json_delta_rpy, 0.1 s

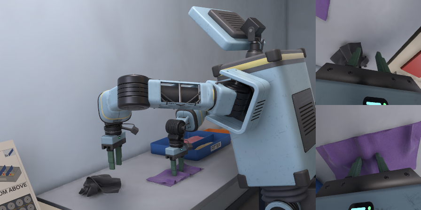R 390 54 14, -1 0 -100, 3 100 0, 41. L 451 380 134, 0 0 -100, -29 96 0, 45. Base. Camera -464 1267 534, 61 -78 -14, -79 -61 -5

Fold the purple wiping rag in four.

{"right": {"position": {"x": 0.2, "y": 0.3, "z": 1.0}, "grip": 0.35}}
